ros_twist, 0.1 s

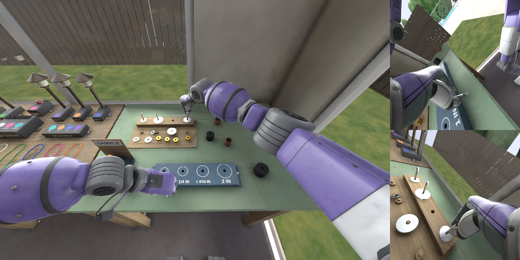R 672 42 83, 5 3 -100, 86 50 6, 0, tips 15 38 124, 16 56 125, 7 45 65, -10 42 58. L 305 95 47, 26 -1 -97, 3 100 0, 0, tips 15 -37 124, 16 -55 125, 7 -45 64, -10 -42 57. Base. Head 0 48. Camera 150 0 529, 67 0 -74, 0 -100 0

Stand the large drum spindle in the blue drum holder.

right_twist: {linear: {x: 0.000, y: 0.000, z: 0.000}, angular: {x: 0.00, y: 0.00, z: 0.00}}
right_gripper: {position: 0.000}
right_thumb: {thumb_x: 0.000, thumb_y: 0.000, thumb_z: 0.000}
right_index: {index_x: 0.000, index_y: 0.000, index_z: 0.000}
right_middle: {middle_x: 0.000, middle_y: 0.000, middle_z: 0.000}
right_ring: {ring_x: 0.000, ring_y: 0.000, ring_z: 0.000}
left_twist: {linear: {x: 0.034, y: 0.004, z: 0.038}, angular: {x: -0.08, y: 0.13, z: 0.32}}
left_gripper: {position: 0.000}
left_thumb: {thumb_x: 0.000, thumb_y: 0.000, thumb_z: 0.000}
left_index: {index_x: 0.000, index_y: 0.000, index_z: 0.000}
left_middle: {middle_x: 0.000, middle_y: 0.000, middle_z: 0.000}
left_ring: {ring_x: 0.000, ring_y: 0.000, ring_z: 0.000}
cmd_vel: {linear: {x: 0.000, y: 0.000}, angular: {z: 0.00}}
head: {pan: 0.00, tilt: 0.00}
